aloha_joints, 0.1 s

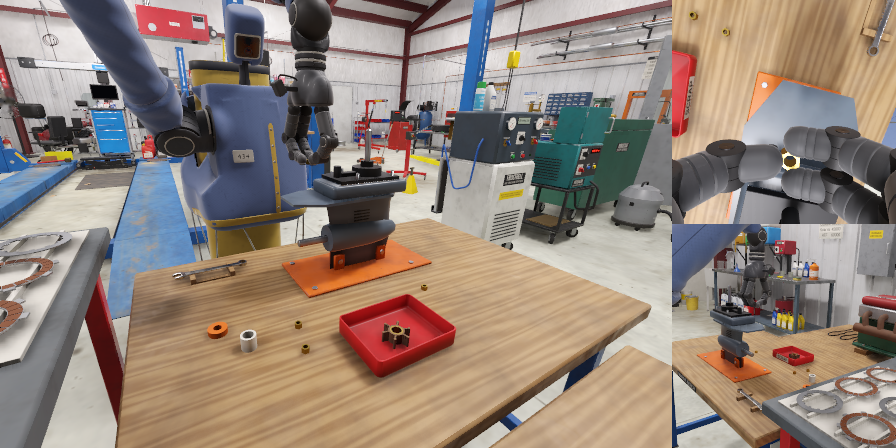R joints 139 23 -112 115 -70 40 -10, 616 -27 286, 0 -1 -100, -99 -17 1, 0, tips 0 -13 159, 15 9 160, -15 9 160. Torso joints 442. Camera 1212 -310 384, -81 48 -33, 50 87 2
[2.421, 0.393, -1.960, 2.004, -1.225, 0.691, -0.172, 0.00, 0.000, -0.013, 0.159, 0.015, 0.009, 0.160, -0.015, 0.009, 0.160, 0.442]

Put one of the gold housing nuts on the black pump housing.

[2.414, 0.335, -1.884, 1.991, -1.237, 0.720, 0.017, 0.00, 0.000, -0.012, 0.157, 0.015, 0.008, 0.159, -0.015, 0.008, 0.159, 0.442]
